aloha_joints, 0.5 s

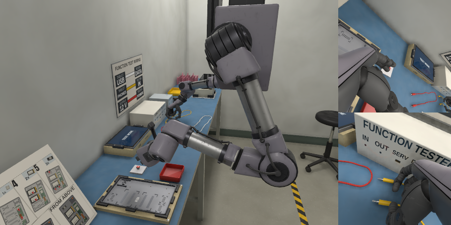R joints -4 48 75 78 -50 -22, 405 -532 824, -10 29 -95, 99 7 -8, 10, tips 15 29 109, 22 64 110, 5 44 74, -11 40 66, -27 38 60. L joints -32 11 138 51 -63 63, 311 121 985, 4 -97 -23, -81 -17 57, 96, tips 15 12 123, 26 -105 124, 5 -106 125, -16 -106 122, -40 -102 103. Torso joints 546. Base. Camera 3 915 1440, 27 -90 -35, -96 -28 -3
[-0.552, 0.199, 2.401, 0.898, -1.099, 1.101, 1.00, 0.015, 0.012, 0.123, 0.026, -0.105, 0.124, 0.005, -0.106, 0.125, -0.016, -0.106, 0.122, -0.040, -0.102, 0.103, -0.073, 0.835, 1.317, 1.359, -0.876, -0.385, 0.10, 0.015, 0.029, 0.109, 0.022, 0.064, 0.110, 0.005, 0.044, 0.074, -0.011, 0.040, 0.066, -0.027, 0.038, 0.060, 0.546, 0.000, 0.000, 0.000]

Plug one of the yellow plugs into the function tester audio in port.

[-0.553, 0.203, 2.401, 0.900, -1.096, 1.103, 1.00, 0.015, 0.012, 0.123, 0.026, -0.105, 0.124, 0.005, -0.106, 0.125, -0.016, -0.106, 0.122, -0.040, -0.102, 0.103, -0.011, 0.756, 1.201, 1.326, -0.881, -0.488, 0.10, 0.015, 0.029, 0.109, 0.022, 0.064, 0.110, 0.005, 0.044, 0.075, -0.011, 0.040, 0.066, -0.027, 0.038, 0.060, 0.546, 0.000, 0.000, 0.000]
